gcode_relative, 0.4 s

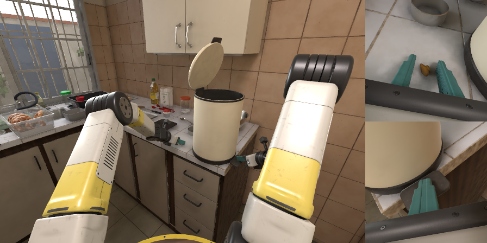R 606 -402 32, 80 21 -56, 25 -97 0, 0. L 841 -119 20, 56 -59 -58, -73 -69 0, 40. Camera -44 -14 547, 91 -12 -40, -14 -99 0

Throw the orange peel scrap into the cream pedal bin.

T1 G91 G1 X0.0 Y-0.1 Z0.0
T2 G91 G1 X-0.6 Y-0.8 Z-0.8 A0.1 B0.1 C0.5 S12.8
